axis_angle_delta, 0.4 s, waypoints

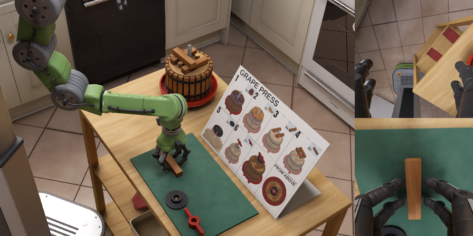R 176 -516 33, 0 0 -100, 80 -60 0, 32, tips 18 -24 146, 18 24 147, -18 24 147, -18 -24 147. L 619 -55 283, 0 0 -100, 0 -100 0, 126, tips 18 74 147, 18 -74 147, -18 -74 147, -18 74 147. Base. Camera -827 -943 1328, 66 27 -71, 38 -92 1

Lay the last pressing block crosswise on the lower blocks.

right position: 0.1 -0.1 -0.1; rotation: -0.98 -0.08 0.18 0.1; gripper: 2.2; thumb: 0.0 0.4 0.0; index: 0.0 -0.5 0.0; middle: 0.0 -0.5 0.0; ring: 0.0 0.5 0.0
left rotation: 0.50 0.86 0.05 0.1
base: 0.0 0.0 0.0
